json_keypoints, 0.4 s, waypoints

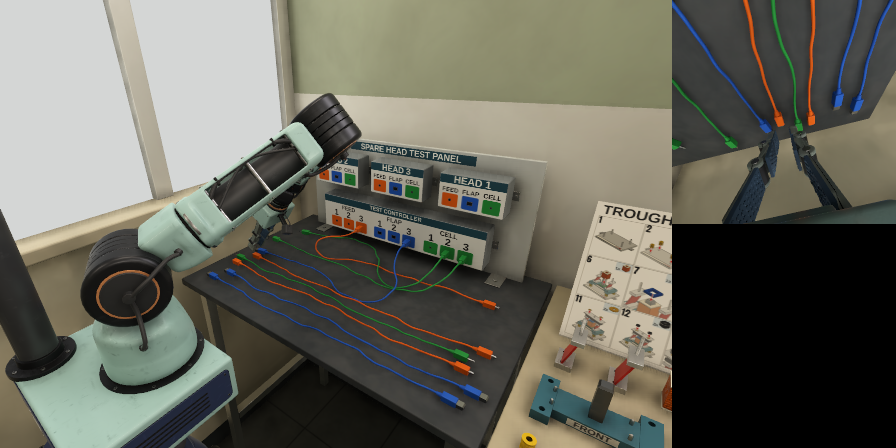R 495 312 64, -1 58 -82, -100 -1 0, 21. Base. Camera -134 -508 570, 71 57 -41, 62 -79 -3
{"arm": {"points": [495.7, 242.4, 161.5, 515.6, 312.0, 63.6, 474.6, 311.6, 63.6]}, "base": [0.0, 0.0, 0.000]}

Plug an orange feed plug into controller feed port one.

{"arm": {"points": [497.0, 239.4, 128.8, 517.9, 308.6, 30.9, 476.9, 308.8, 30.9]}}
